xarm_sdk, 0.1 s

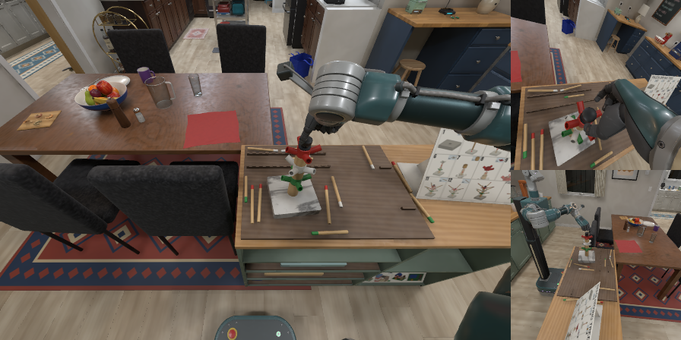R 539 -147 332, 19 17 -97, 78 -62 4, 34, tips 15 13 124, 15 80 125, 7 44 74, -10 41 65, -21 39 59. Base. Head 0 50. Camera 131 -4 668, 64 0 -77, 0 -100 0
arm.set_servo_cartesian([539.4, -147.4, 332.1, 177.6, -14.5, 52.0])
arm.set_gripper_position(303)
arm.move_thumb(15.5, 12.8, 124.1)
arm.move_index(15.5, 80.0, 125.4)
arm.move_middle(6.5, 43.9, 74.2)
arm.move_ring(-9.9, 40.5, 65.3)
arm.move_little(-21.2, 38.8, 58.8)
base.move(0.0, 0.0, 0.0)
head.move(0.0, 50.0)

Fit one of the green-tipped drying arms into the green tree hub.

arm.set_servo_cartesian([538.2, -146.4, 344.5, 177.7, -14.4, 52.0])
arm.set_gripper_position(298)
arm.move_thumb(15.3, 12.9, 124.1)
arm.move_index(15.5, 80.8, 125.3)
arm.move_middle(6.6, 43.6, 73.9)
arm.move_ring(-9.9, 40.7, 65.7)
arm.move_little(-20.6, 38.9, 58.8)
head.move(-0.2, 50.0)
